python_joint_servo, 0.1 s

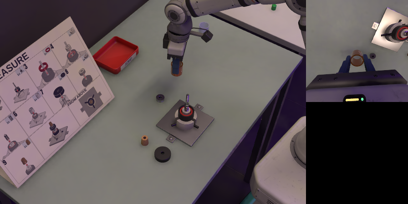R joints -13 19 106 0 55 -18, 537 115 97, 0 0 -100, -52 86 0, 37. Torso joints 415. Base. Camera -106 903 1108, 45 -47 -76, -72 -69 0
arm.servo_j([-0.235, 0.332, 1.847, 0.002, 0.966, -0.309])
arm.gripper.move(0.037)
torso.move(0.415)
base.move(0.000, 0.000, 0.000)

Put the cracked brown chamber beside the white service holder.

arm.servo_j([-0.235, 0.384, 1.900, 0.001, 0.857, -0.309])
arm.gripper.move(0.032)
